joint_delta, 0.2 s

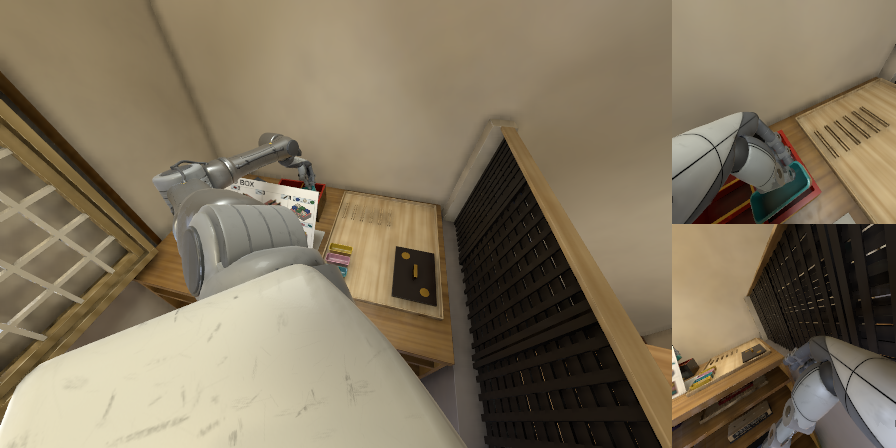R joints -59 5 10 138 91 -68 -27, 137 -164 125, 0 85 -52, 99 8 14, 104, tips 9 -10 133, 25 112 135, 6 113 135, -11 113 131. L joints -32 64 28 84 84 -54 21, 310 790 164, 11 -42 -90, -72 -66 22, 0, tips 17 -42 134, 24 -57 134, 5 -56 132, -11 -44 71. Torso joints 917. Base. Head 64 48. Camera 84 75 764, 29 60 -75, 90 -43 0

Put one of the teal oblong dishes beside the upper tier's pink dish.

R500500500500500500500500t500500500i500500500m500500500r500500500 L503497495500494504502500t503486495i499507497m500506496r500500500 B500500500
